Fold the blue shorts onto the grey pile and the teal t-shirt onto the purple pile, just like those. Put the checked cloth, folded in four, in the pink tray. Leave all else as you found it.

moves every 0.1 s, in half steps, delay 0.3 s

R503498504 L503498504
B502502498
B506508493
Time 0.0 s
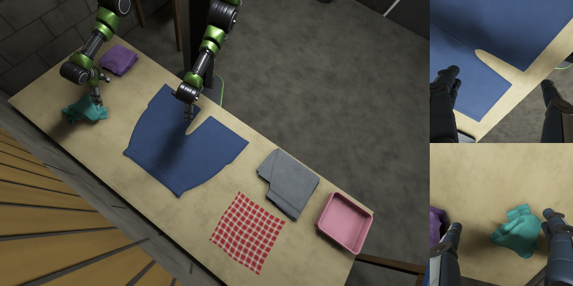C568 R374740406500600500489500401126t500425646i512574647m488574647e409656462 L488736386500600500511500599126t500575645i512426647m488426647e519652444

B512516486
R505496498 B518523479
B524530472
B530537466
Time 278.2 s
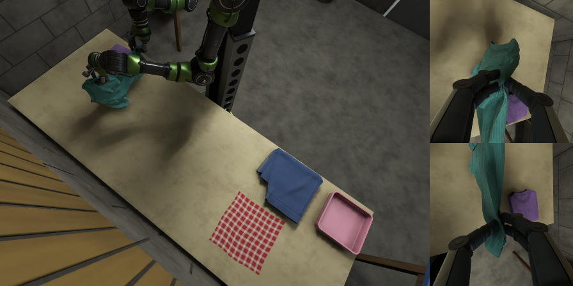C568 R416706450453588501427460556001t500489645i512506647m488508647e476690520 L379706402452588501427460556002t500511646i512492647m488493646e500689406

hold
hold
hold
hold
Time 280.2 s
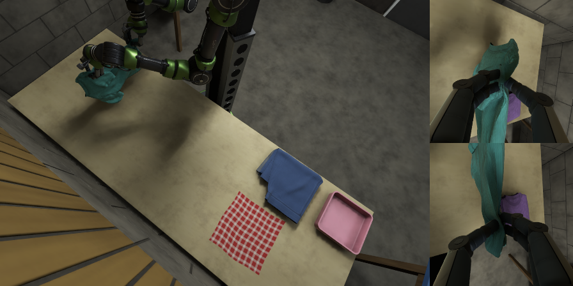C568 R413701452449586500428458555001t500489645i512506647m488508647e476690519 L376702404450586500428458555002t500511646i512492647m488493646e498689406

hold
hold
hold
R504500500 L503498499
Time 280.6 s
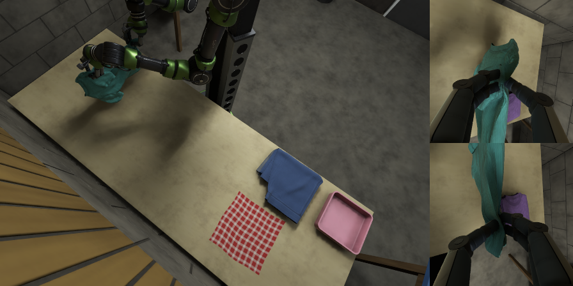C568 R413701452449586500428458555001t500489645i512506647m488508647e476690519 L376702404450586500428458555002t500511646i512492647m488493646e498689406

R511498494499500497500 L510498494498500499500
R519498487495500496500 L519496487495500496500
R531496477493500492500 L533496478493500492500
R540496470490500489500 L540496470492498489500
R547496467489500486500 L547496467491498487500
R549496466489500486500 L547494465489500486500
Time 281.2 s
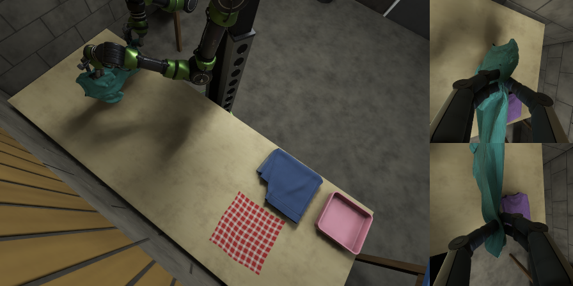C568 R415701450451587499428460556001t500489645i512506647m488508647e476690519 L378701403451587499428460556002t500511646i512492647m488493646e499689406

R549496466489498486500 L547496465489500486500
R547496467489500486500 L547496465489500486500
R547498465491500487500 L549498466491500487500
R549500466491500487500 L549498466491500487500
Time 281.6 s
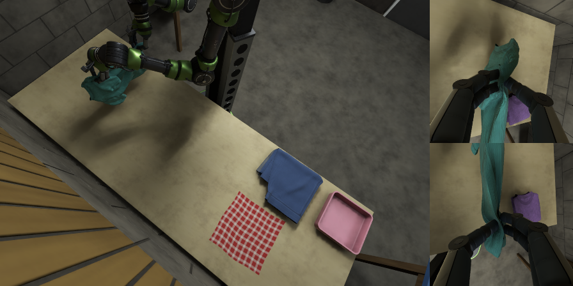C568 R423701444458590494425469558001t500489645i512506647m488508647e475690519 L386701397458590493425469558002t500511646i512492647m488493646e501690406

R549500466490500489500 L547500465490500489500
R549500466490500489500 L547500465490500489500
R549500466490500489500 L547500465492500489500
R547500465491498487500 L549500466493500488500
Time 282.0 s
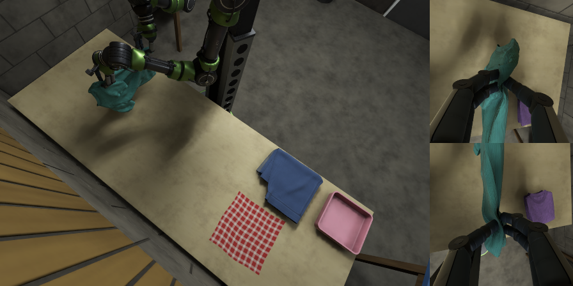C568 R431701438465593489423478560001t500489645i512506647m488508647e473690519 L395701390465593488423478559002t500511646i512492647m488493646e504690405

R547502467491498487500 L547502467491500487500
R544506468489500486500 L544504468487500485500
R539510474487500485500 L537508473488500483500
R528510482487500485500 L528510482488500483500
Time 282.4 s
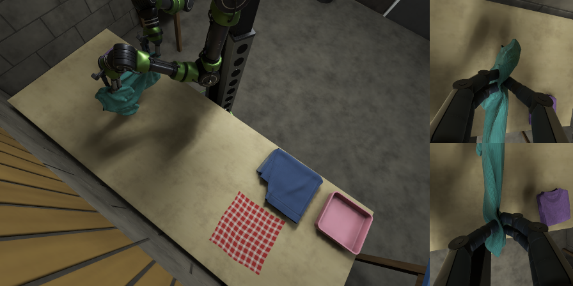C568 R440701431472594483421487560001t500489645i512506647m488508647e472690519 L403701384471594483421486560002t500511645i512492647m488493646e507690405

R517508492490500489500 L518508491
hold
hold
hold
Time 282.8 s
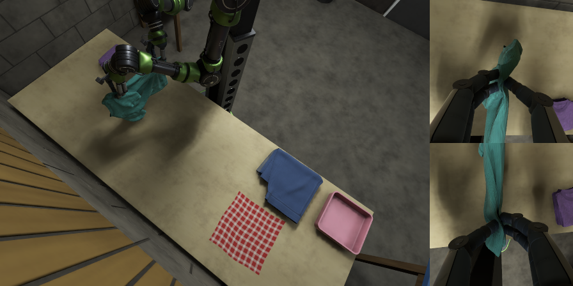C568 R446703427480595477421498561001t500489645i512506647m488508647e472690521 L409703379480595477421498561002t500511645i512491647m488493646e507690405

hold
R498504504501500498500 L496504505
R492510507503500499500 L492510507501500498500
R485518513504500497500 L485518513502500496500
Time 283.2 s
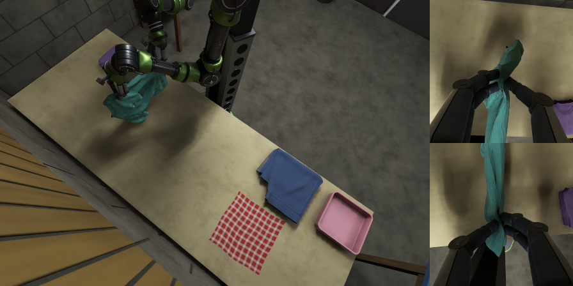C568 R446703427481595475421500561001t500489645i512506647m488508647e473690522 L410703379481595476421500561002t500511645i512491647m488493646e507690405

R482524516505500498500 L482524516504500497500
R478528518506500496500 L478528518506500496500
R478530518 L477528520
R477528520504500497500 L477526520504500497500
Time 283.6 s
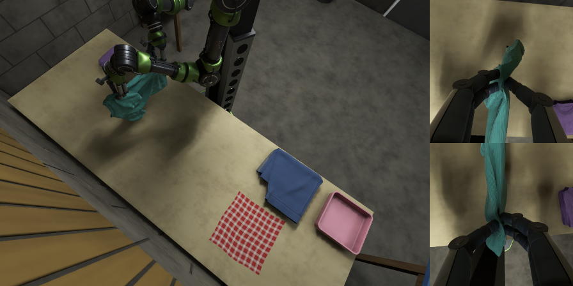C568 R445705428482596477421500561001t500489645i512506647m488508647e474690522 L408705380482596476421500561002t500511645i512491647m488493646e505690405

R477528520504500497500 L477526520504500497500
R477528520504500497500 L477526520504500497500
R477528520505500498500 L475528519505500498500
R477528520505500498500 L478528518505500498500
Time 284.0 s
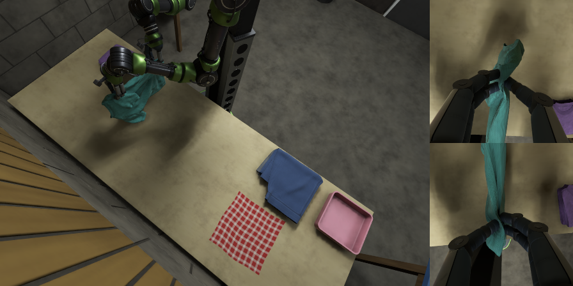C568 R440711431484597480421500561001t500489645i512506647m488508647e476689522 L403711383484597479421500561002t500511645i512491647m488493646e503690405

R476526518504500497500 L478528518505500498500
R478526518504500495500 L477526520504500497500
R477528520 L477526520504500497500
R477528520505500498500 L475528519504500497500
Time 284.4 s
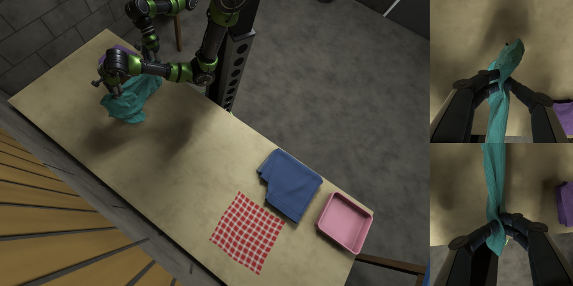C568 R436716434486597482421500561001t500489645i512506647m488508647e477689522 L399716387486597482421500561002t500511645i512491647m488493646e500689405

R478528518505500498500 L478526518504500497500
R482522516 L482522516504500497500
R485516513504500497500 L488516512
R492508507 L492510507503500499500
